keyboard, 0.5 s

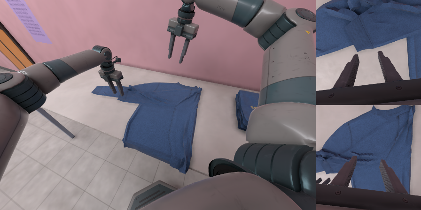R 98 240 594, -9 99 13, 81 15 -56, 60. L -267 457 555, 2 100 6, 93 0 -37, 50. Base. Head -24 46. Camera 1343, 0 72 69, 100 0 0

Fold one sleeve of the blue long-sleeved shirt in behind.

L> d3 f9 w5 e1
